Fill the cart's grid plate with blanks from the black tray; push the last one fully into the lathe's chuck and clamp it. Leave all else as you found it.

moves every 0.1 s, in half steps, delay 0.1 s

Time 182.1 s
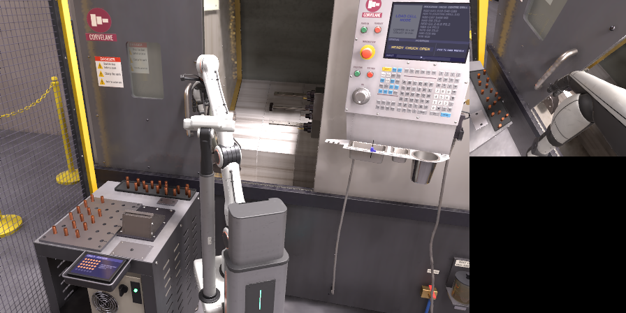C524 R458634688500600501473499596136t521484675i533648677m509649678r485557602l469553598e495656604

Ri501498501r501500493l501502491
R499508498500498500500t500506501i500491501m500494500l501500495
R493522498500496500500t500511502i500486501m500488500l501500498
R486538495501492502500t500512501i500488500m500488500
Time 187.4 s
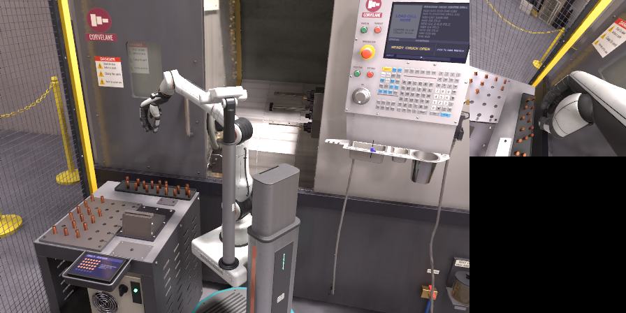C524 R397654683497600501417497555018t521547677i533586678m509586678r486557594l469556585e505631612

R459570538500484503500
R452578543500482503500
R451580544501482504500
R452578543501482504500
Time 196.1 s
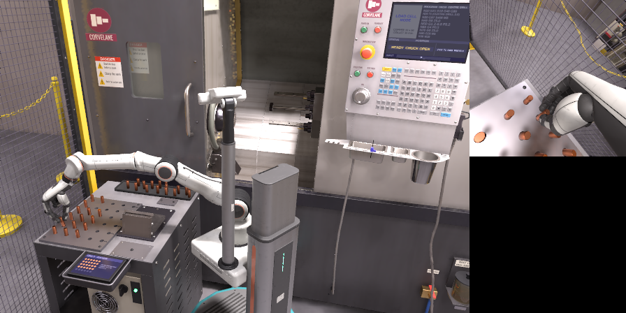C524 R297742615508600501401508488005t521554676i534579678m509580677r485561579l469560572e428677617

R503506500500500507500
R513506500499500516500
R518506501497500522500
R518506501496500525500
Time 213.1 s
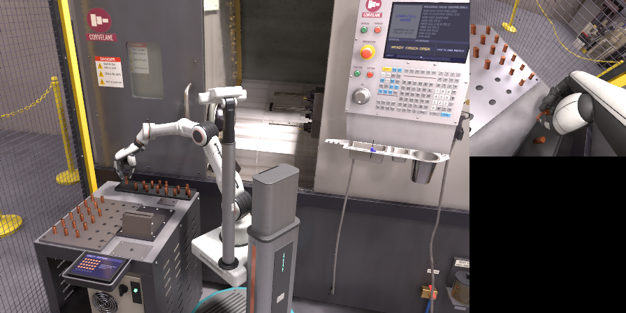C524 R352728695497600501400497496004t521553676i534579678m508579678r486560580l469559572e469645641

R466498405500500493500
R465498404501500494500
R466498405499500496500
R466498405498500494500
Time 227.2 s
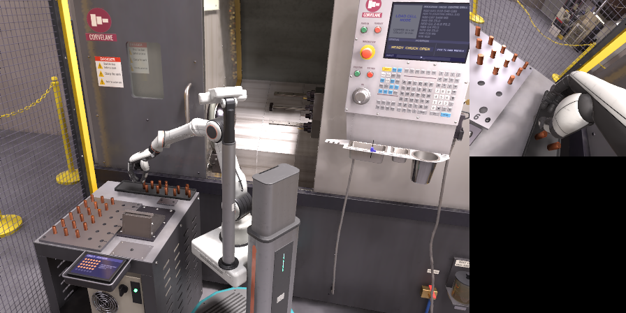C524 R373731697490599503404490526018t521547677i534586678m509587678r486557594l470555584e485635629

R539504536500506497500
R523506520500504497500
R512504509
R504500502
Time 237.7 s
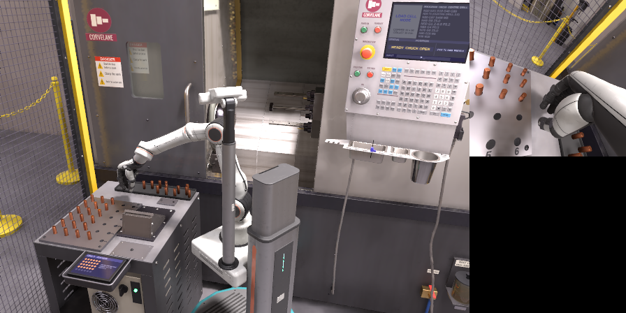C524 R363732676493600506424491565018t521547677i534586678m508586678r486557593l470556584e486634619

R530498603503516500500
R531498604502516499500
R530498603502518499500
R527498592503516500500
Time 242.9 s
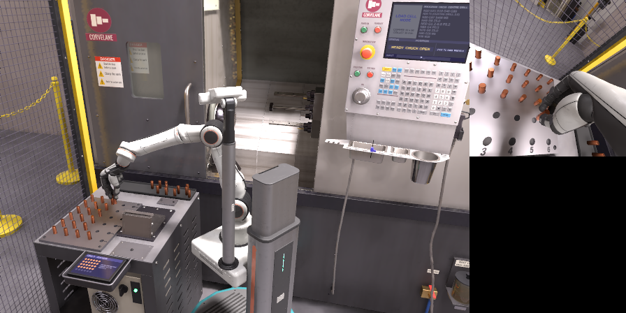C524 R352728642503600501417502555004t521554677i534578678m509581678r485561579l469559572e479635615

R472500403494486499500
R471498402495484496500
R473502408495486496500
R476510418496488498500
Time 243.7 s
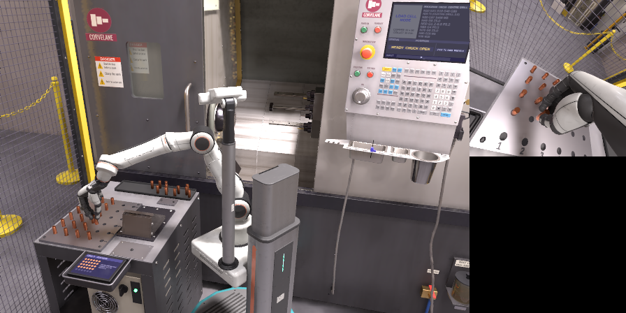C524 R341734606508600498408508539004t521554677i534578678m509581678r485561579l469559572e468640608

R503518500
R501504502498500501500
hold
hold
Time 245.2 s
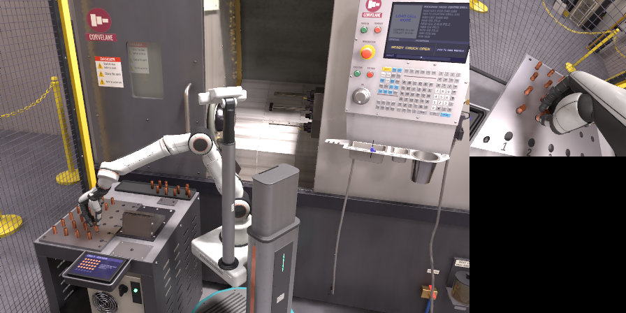C524 R341741605508600497408508539004t521554677i534578678m509581678r485561579l469559572e466641608

R500506503
R500504503
R504504502503500508500
R510506497506500515500
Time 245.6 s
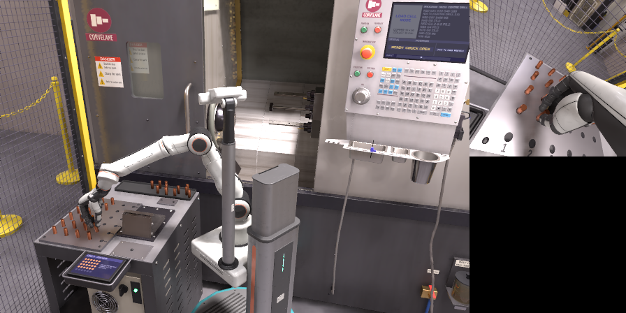C524 R341743605507600498408507539004t521554677i534578678m509581678r485561579l469559572e466641608

R515508494508500521500
R517510492510500523500
R512506496506500515500
hold
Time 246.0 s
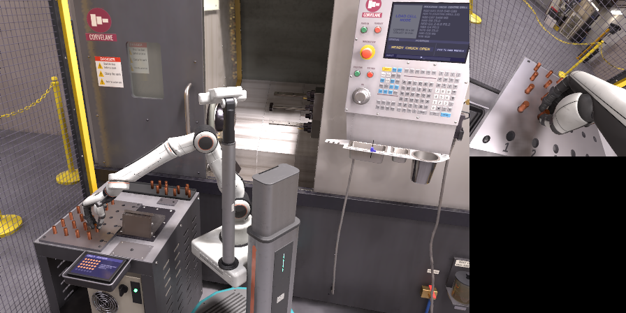C524 R343745604492600503408492539004t521554677i534578678m509581678r485561579l469559572e471638607

hold
hold
R503500500t502511496i499495498m499493497
R503502500t501504499i500498499m500498499
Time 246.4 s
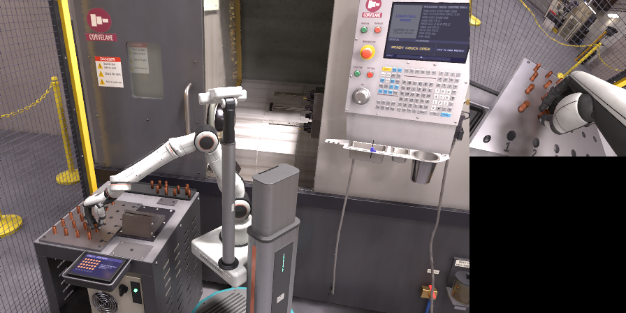C524 R343745604491600504408491539004t521554677i534578678m509581678r485561579l469559572e472638607

Rt500499500i500501500m500501500
R503500500t500499500i500502500m500502500
R503486500t500498500i499502500m500502500
R501466502t500498500i500502500m500502500
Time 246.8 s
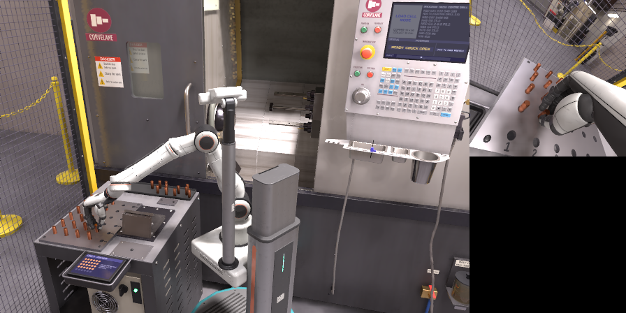C524 R343745604492600504408491539008t521552677i534580678m509583678r485561579l469559572e472638607

R503444508t500494500i500506500m500505500r500499502l500499502
R509438518500502500500t500495500i500505500
R517450540499506498500m500501500r500497508l501497507
R527474562499510498500t500499500r500498505l501499504
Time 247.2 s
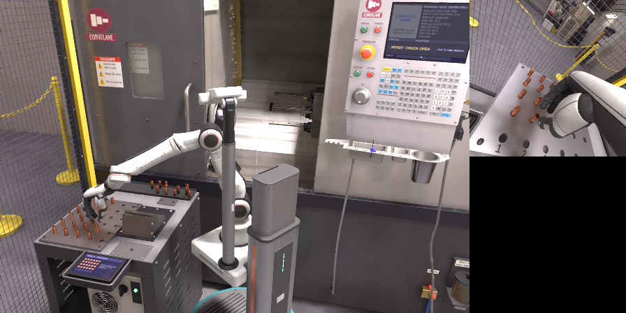C524 R344734607491600504409490540019t521547677i534586678m509588678r485560581l468558574e477636608

R534490585500514500500r501496506l501498508
R539496598502516499500r501498505
R540498600502516499500r500498504l501499505
R540498603500516500500r500500503
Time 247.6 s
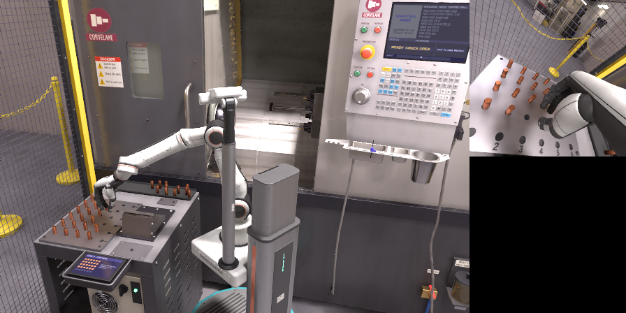C524 R351732626492600504414491550018t521546677i534586678m509586678r486556590l469556583e483634611

R541498602502516499500r500501502l501500502
R541498602502518499500r500501502
R540498600503518500500
R541498602503516500500r499501501
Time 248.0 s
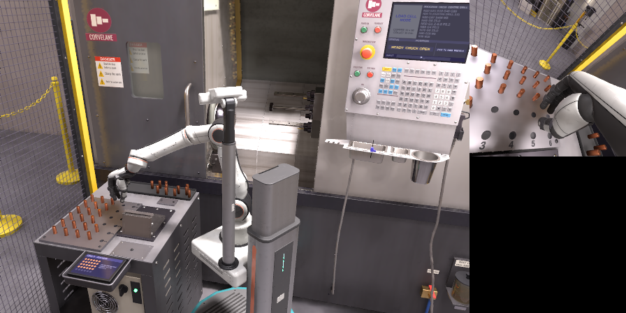C524 R359732648493600505420491560018t521546677i534586678m509586678r486556593l470555585e488633614

R541496602502516499500
R540498603502518499500
R540498603503516500500
R541498604503516500500
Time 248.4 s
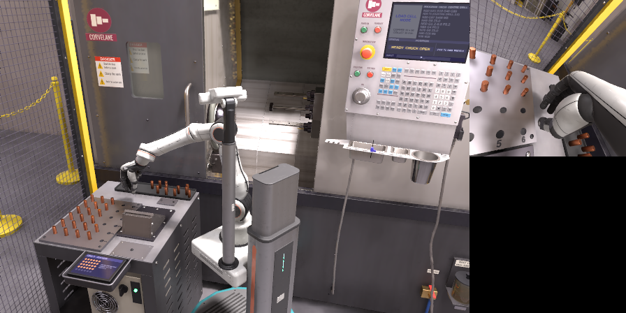C524 R368732671493600506428491569018t521546677i534586678m509586678r486557593l470556585e490633617

R543498603502518499500
R543498603502518499500
R543498603504516499500
R540498600504516499500
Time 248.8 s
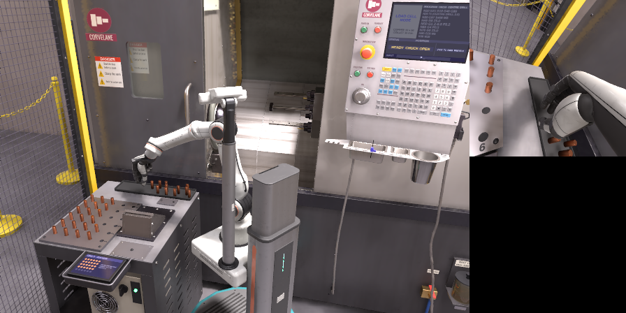C524 R377732693494600506437492577018t521546677i534586678m509586678r486557593l470556585e490633620

R534498589503516500500
R530498577502514499500
R521500552503508500500
R514504532503506500500
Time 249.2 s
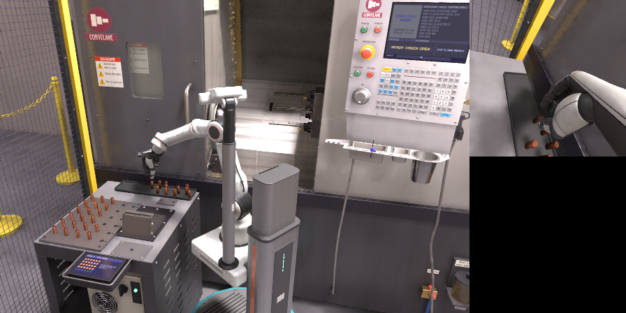C524 R384732712495600507446492583018t521546677i534586678m509586678r486557593l470556585e488634625

R507504512
R502500503
hold
hold
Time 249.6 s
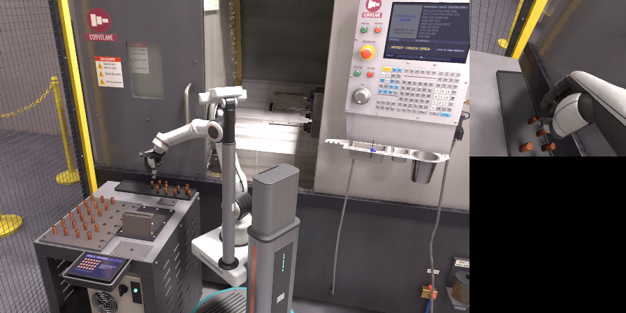C524 R385733715495600508447491584018t521546677i534586678m509586678r486557593l470556585e487634626

hold
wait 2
R500498500
hold
R502498499
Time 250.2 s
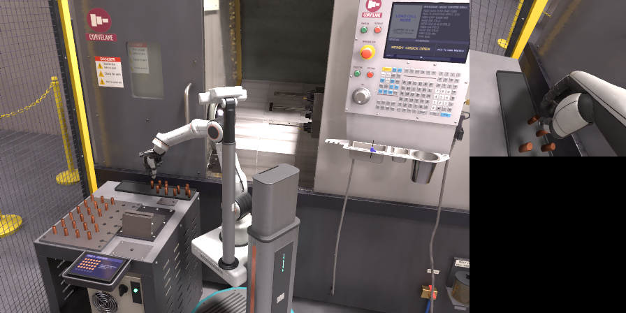C524 R384733715495600508447490584018t521546677i534586678m509586678r486557593l470556585e487634626

hold
hold
R500508497
R499522496
R500534493
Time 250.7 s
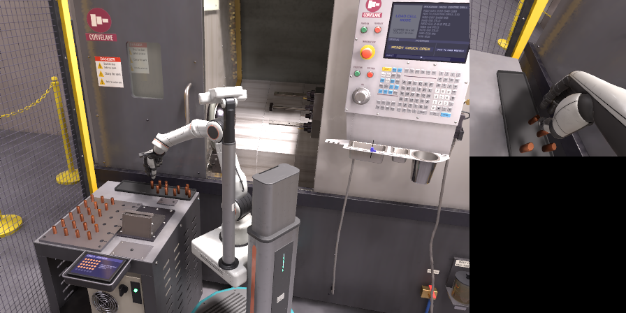C524 R384734714495600508447490584018t521546677i534586678m509586678r486557593l470556585e486635626

R501538494
R500534497
R502528499t500503500i500497500m500497500
R502516499t500506500i500495500m500495500
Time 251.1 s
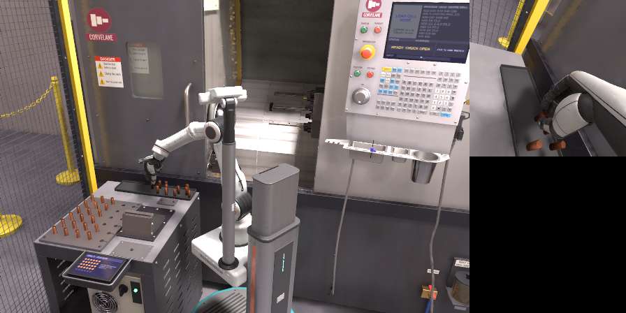C524 R384742713495600508447491584018t521546677i534586678m509586678r486557593l470556585e484636628

R502506499m500495500
R503500500t500505500i500495500m500495500
Rt500502500i500495500m500499500
Rt500500499i500497500
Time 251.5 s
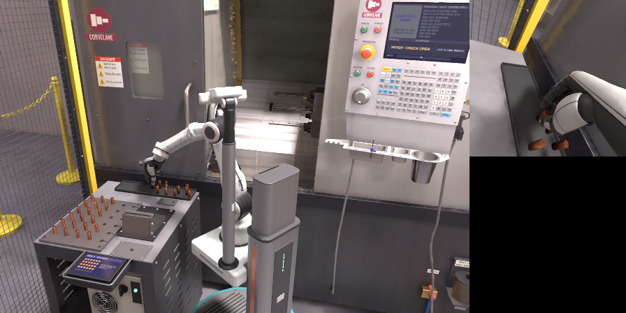C524 R384744714495600508447491584008t521552677i534581678m509581679r486557593l470556585e483636629

R502498499t500506498i499498499m500497498l500500499
Rt501511496i498497498m500494497r500500496l501500496
R502496499t501512497
R502482499i499496498r500500496l501501496
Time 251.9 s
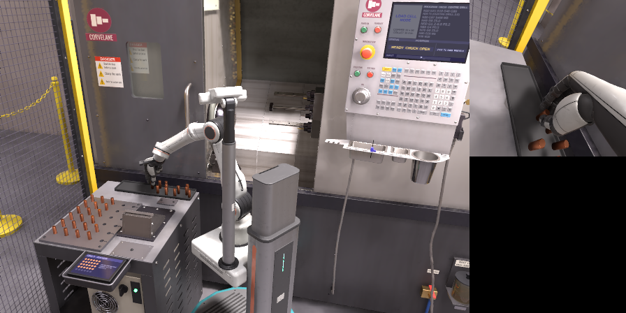C524 R384744713495600508447491584006t521553676i534580678m509580678r486557591l470556583e483636629

R502464499i499495498r500500496l501501496
R501442494500498500500r500501496
R499432488r500501496l500501497
R488436471499496498500t501512496i499494498m500494497r500501496l500501497
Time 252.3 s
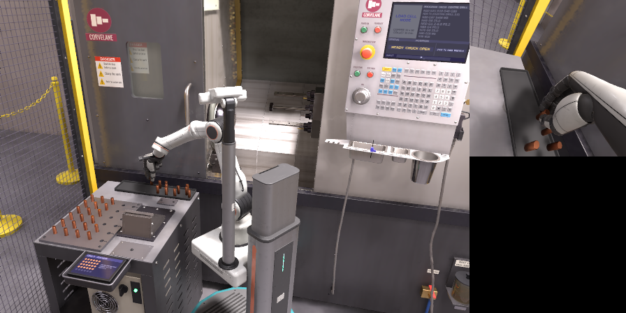C524 R384736713495600508447490584005t522554676i534580678m509580678r486557586l470557578e485635627

R480452450498492497500t501513496i499493498m500493497r500501496l500501497
R472474429498488497500t501514496r500501496l500501497
R464490412498486497500i498493498l500501497
R461500404495484496500m499492497r499502498
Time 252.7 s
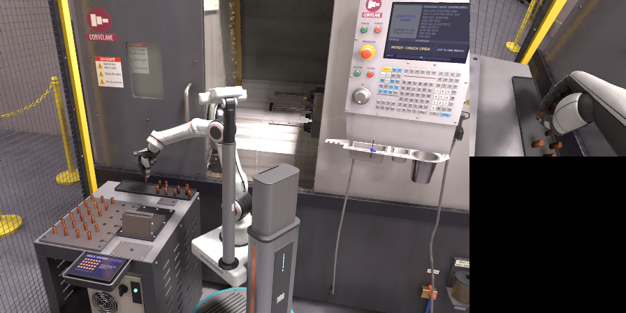C524 R378727700497600507441492580005t522554676i534579678m509580678r486558581l469558574e489634623

R461500404495484496500
R461500404495484496500
R461500404495484496500r500502499l500501499
R462500406493484498500
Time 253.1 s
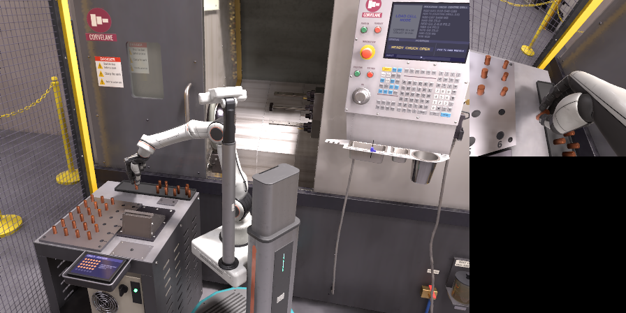C524 R369728679499600505432496573005t522554677i534580678m509580678r485560580l469559573e488633619

R461500404493484498500
R459500403494484495500
R461500404494484495500
R461500404493484498500
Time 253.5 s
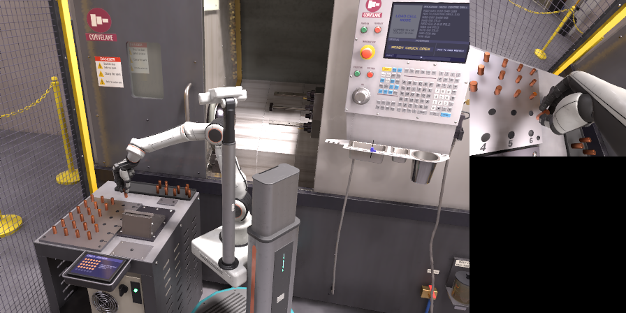C524 R360728658502600502423501564005t522554677i534580678m509580678r486561579l468560572e485634617

R462500406493484498500
R462498406495484496500
R462500406495484496500
R463502410494486499500
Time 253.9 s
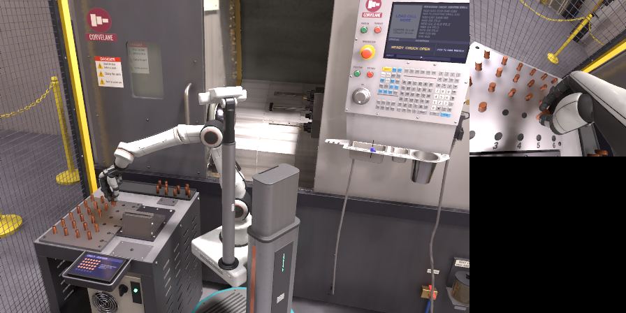C524 R352728637505600499416505555005t522554677i534580678m509580678r486561579l468560572e479635615

R466510418494486499500
R476528441494490499500
R485544464496494498500
R495546484
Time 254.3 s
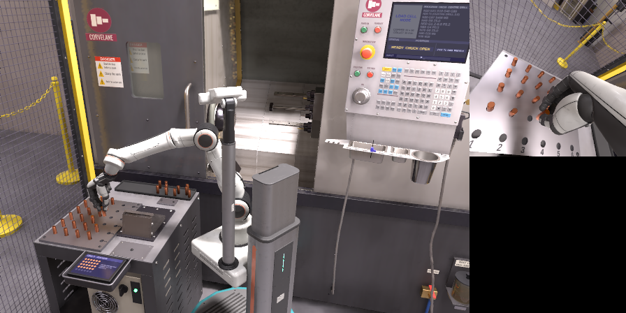C524 R345733621508600497412508547005t522554677i534580678m509580678r486561579l468560572e472638612

R501536494
R503518500
hold
R501496502500500503500
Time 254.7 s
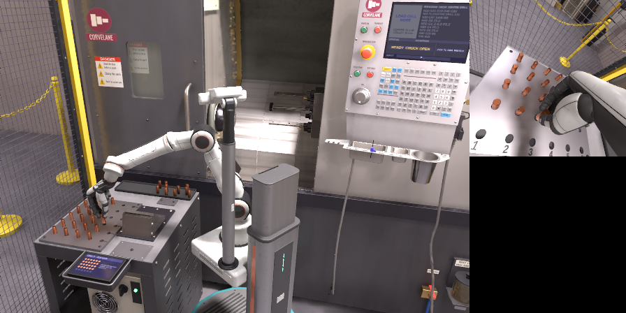C524 R345740620508600497412509547005t522554677i534580678m509580678r486561579l468560572e469639612

R503498500
hold
R503498500
R503504500499500498500
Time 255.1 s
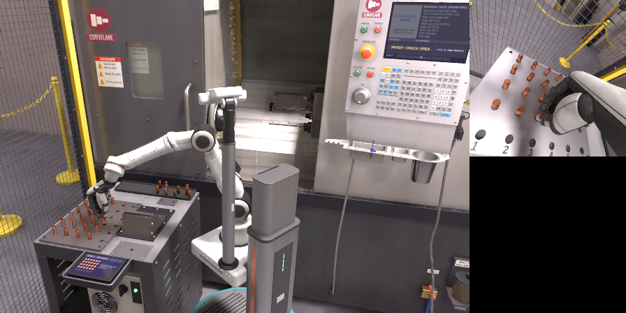C524 R345740620507600497412508546005t522554677i534580678m509580678r486561579l468560572e470639612

R503510500498500497500
R501510502
R500506503t500513495m500493497
R500504503
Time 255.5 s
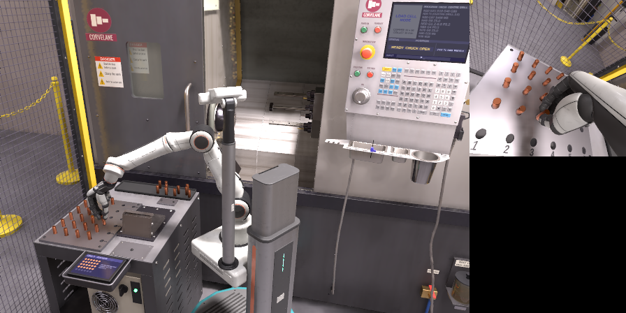C524 R345742620509600496412510546005t522554677i534580678m509580678r486561579l468560572e468640612

R500506503501500502500
R506506501503500508500
R512506496508500514500
R517506492510500520500
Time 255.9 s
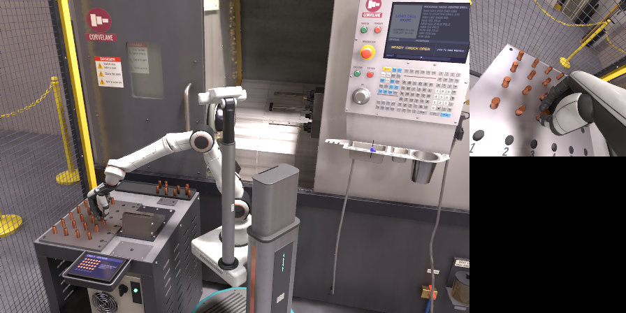C524 R345744620505600497412506547005t522554676i534579678m509580678r486561579l468560572e468639612

R517508492511500522500
R511506494508500514500
hold
R503500500
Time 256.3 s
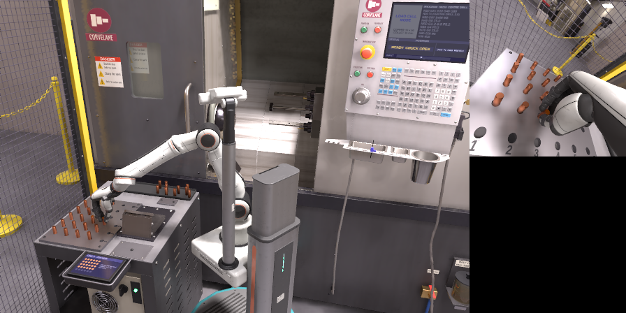C524 R346745619493600504412492546005t522554676i534579678m509580678r486561579l468560572e474637610

hold
Rt500510497i499495498m499495498
R501500502t500503499i500498499m500498499
R501502502t500499500i500501500m500501500
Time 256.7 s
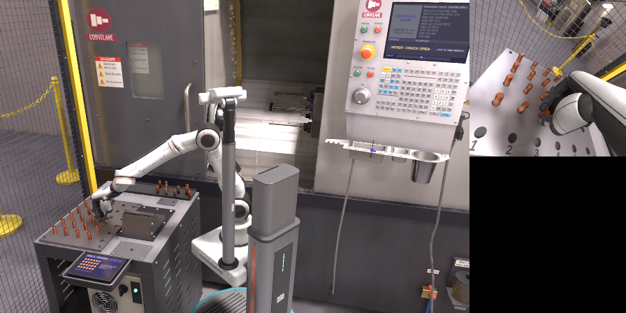C524 R346745619493600504412492546005t521554676i534579678m509580678r486561579l468560572e475637610

R503502500t500499500i500502500
R503500500t500498500i500502500m500502500
R503484500t500498500i500502500m500503500
R503466500t500496500i500505500m500505500r500499502l500499502
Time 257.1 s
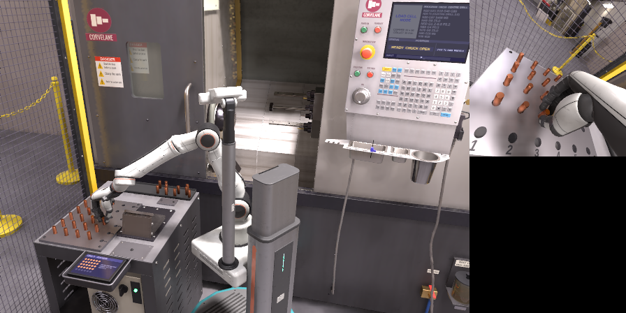C524 R346745619494600504412493546010t521551676i534582678m509582678r486561579l468560572e474637610

R504446505498498501500l501496504
R510440513r500497508l502495506
R524452529500492500500t500499500r500498505l501499505
R540468547500488500500r500496506l501500504
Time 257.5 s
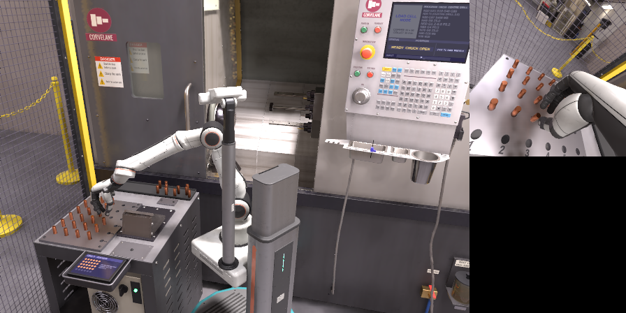C524 R348734621493600503411492545017t521548676i534587678m509586678r486558585l469555577e479635611

R555486566500484500500r500497505l501500502
R562494576500480500500l500500502
R558498574500482500500r500500503l500500502
R552498566499484498500r500501502l500500502
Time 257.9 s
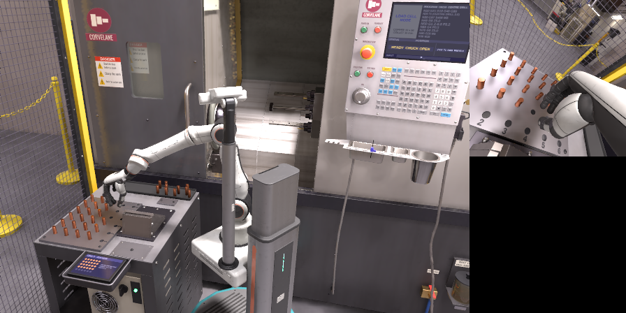C524 R359732636492600503406491533018t521547676i534587678m509586678r486555591l469556580e491632614

R550500560499484498500r500501502l501500502
R550500560500484500500r500501502l501500503
R548500557500486500500i500499500r500501502
R547498560500486500500
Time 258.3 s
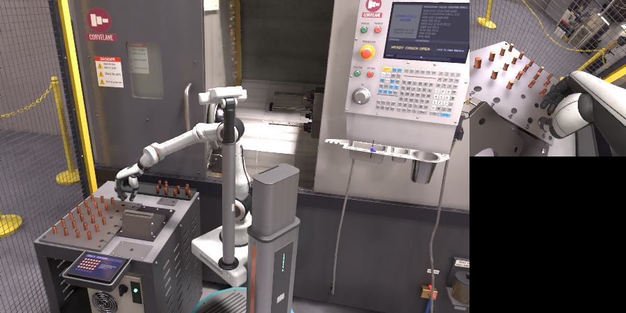C524 R369732649491600502403491522018t521547676i534587678m509586678r486556593l470556584e498632614

R551498564499484498500
R553498568500482500500
R557500572500482500500
R564500579500480500500
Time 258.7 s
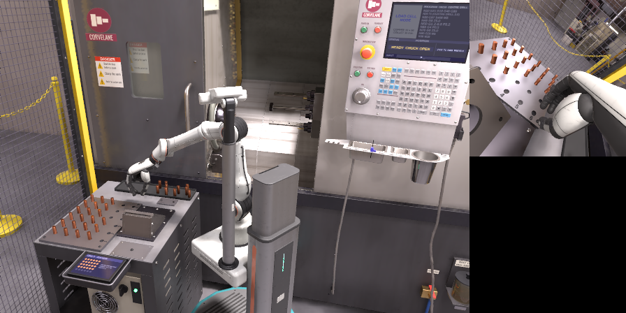C524 R380732663491600501401491510017t521547676i534586678m509586678r486557594l470556584e501631615

R567500582502478499500
R565500584500478497500
R565500584499480498500
R567502582499480498500
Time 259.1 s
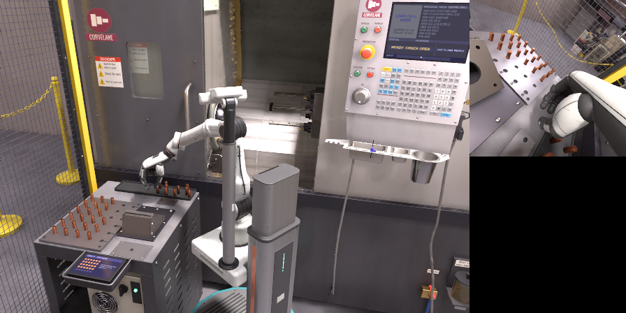C524 R394732681490599500401490494017t521547676i534586678m509586678r486557594l470556584e499632618

R561500574500482497500
R548502561500484497500
R534506542500488497500
R522508526500492497500
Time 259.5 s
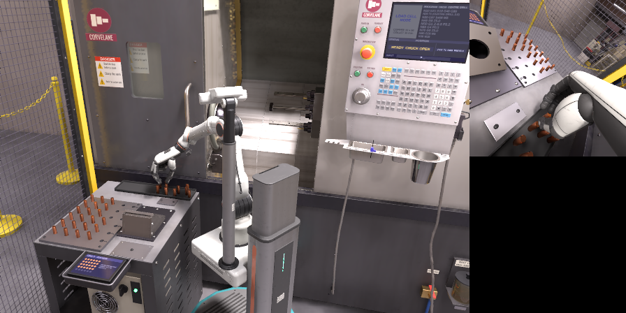C524 R406732696489599499402489481017t521547676i534586678m509586678r486557594l470556584e496633627

R511506512
hold
R502500499500500497500
hold
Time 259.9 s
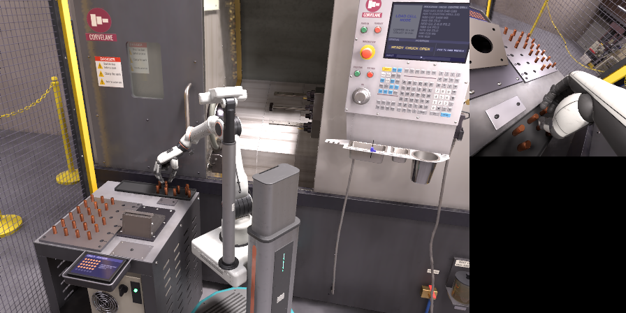C524 R408733698490599499403490479017t521547676i534586678m509586678r486557594l470556584e495634630

R502500499
R504508495
R503520490502500499500
R503532490
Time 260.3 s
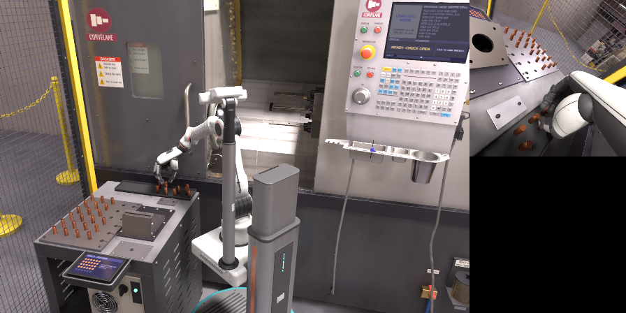C524 R408735698491600499403491479017t521547676i534586678m509586678r486557594l470556584e495634630

R503538490
R502536493
R502528496t500501500i500498500m500497500
R503518498t500504500i500495500m500495500
